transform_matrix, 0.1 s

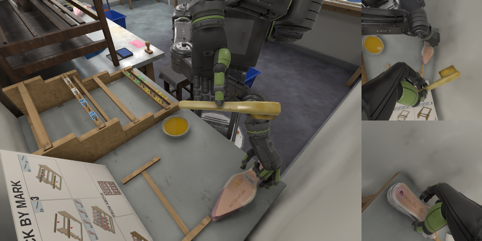R 599 177 861, 31 -21 -93, 52 85 -2, 57, tips 12 11 125, 21 84 126, 4 84 125, -10 40 67, -21 39 60. L 641 32 1161, 90 25 -35, 39 -9 92, 4, tips 13 -38 123, 21 -55 127, 5 -58 125, -12 -58 120, -28 -65 110. Base. Camera 901 40 1387, -63 -21 -75, -31 95 -1
right matrix: -0.794 0.524 0.307 0.599 0.481 0.851 -0.209 0.177 -0.371 -0.018 -0.928 0.861; gripper: 0.057; thumb: 0.012 0.011 0.125; index: 0.021 0.084 0.126; middle: 0.004 0.084 0.125; ring: -0.010 0.040 0.067; little: -0.021 0.039 0.060
left matrix: -0.198 0.387 0.901 0.641 0.963 -0.094 0.252 0.032 0.182 0.917 -0.354 1.161; gripper: 0.004; thumb: 0.013 -0.038 0.123; index: 0.021 -0.055 0.127; middle: 0.005 -0.058 0.125; ring: -0.012 -0.058 0.120; little: -0.028 -0.065 0.110
base: 0.000 0.000 0.000

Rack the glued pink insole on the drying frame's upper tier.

right matrix: -0.794 0.524 0.308 0.599 0.481 0.852 -0.209 0.177 -0.372 -0.018 -0.928 0.861; thumb: 0.013 0.011 0.125; middle: 0.004 0.084 0.126; ring: -0.010 0.041 0.066; little: -0.020 0.039 0.060
left gripper: 0.000; thumb: 0.015 -0.049 0.119; index: 0.021 -0.047 0.124; ring: -0.012 -0.056 0.120
